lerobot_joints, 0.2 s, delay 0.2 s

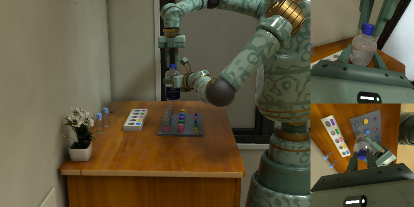R joints 113 15 -109 87 -100 91 -57, 503 -45 261, -1 0 -100, -99 -13 1, 24. L joints 48 30 -77 109 -21 -35 -93, 503 -45 194, 71 -70 -13, -70 -71 1, 59. Torso joints 312. Base. Camera 143 1578 520, 25 -93 -25, -97 -26 -2
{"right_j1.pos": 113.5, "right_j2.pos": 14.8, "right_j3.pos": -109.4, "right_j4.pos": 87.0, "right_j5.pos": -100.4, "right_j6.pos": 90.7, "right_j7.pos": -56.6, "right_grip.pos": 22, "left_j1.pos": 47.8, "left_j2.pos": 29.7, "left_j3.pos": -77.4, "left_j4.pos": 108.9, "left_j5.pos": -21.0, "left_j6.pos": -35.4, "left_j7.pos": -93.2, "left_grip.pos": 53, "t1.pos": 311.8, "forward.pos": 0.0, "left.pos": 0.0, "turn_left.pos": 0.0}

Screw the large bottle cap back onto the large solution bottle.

{"right_j1.pos": 111.8, "right_j2.pos": 15.2, "right_j3.pos": -107.0, "right_j4.pos": 86.9, "right_j5.pos": -103.1, "right_j6.pos": 92.9, "right_j7.pos": -5.4, "right_grip.pos": 13, "left_j1.pos": 47.8, "left_j2.pos": 29.6, "left_j3.pos": -77.5, "left_j4.pos": 108.9, "left_j5.pos": -21.3, "left_j6.pos": -35.5, "left_j7.pos": -93.5, "left_grip.pos": 49, "t1.pos": 311.9, "forward.pos": 0.2, "left.pos": 0.0, "turn_left.pos": 0.0}
